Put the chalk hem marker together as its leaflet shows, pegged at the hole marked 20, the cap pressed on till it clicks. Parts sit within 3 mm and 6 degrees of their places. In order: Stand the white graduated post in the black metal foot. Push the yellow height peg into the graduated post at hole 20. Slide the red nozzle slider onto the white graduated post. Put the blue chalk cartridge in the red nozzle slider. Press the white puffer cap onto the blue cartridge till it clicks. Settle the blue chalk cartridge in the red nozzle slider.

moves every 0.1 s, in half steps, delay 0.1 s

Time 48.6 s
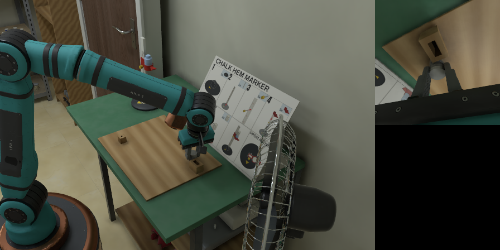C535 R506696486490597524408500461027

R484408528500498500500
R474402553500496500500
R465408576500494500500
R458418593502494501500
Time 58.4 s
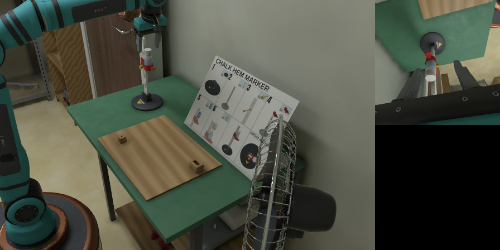C535 R463629561484596524418500443064

hold
hold
hold
hold
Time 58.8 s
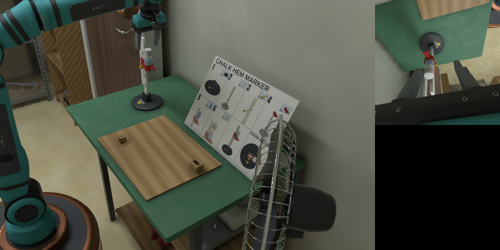C535 R463628560484596524418500443064

hold
hold
hold
hold
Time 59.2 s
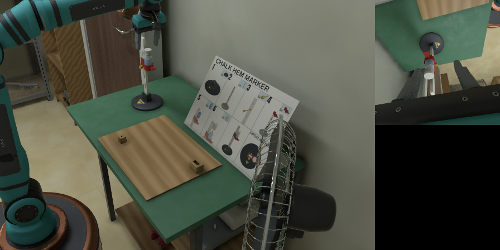C535 R463628560484596524418500443064

hold
hold
hold
hold
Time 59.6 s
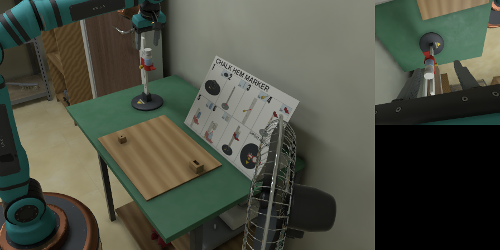C535 R463628560484596524418500443064

done
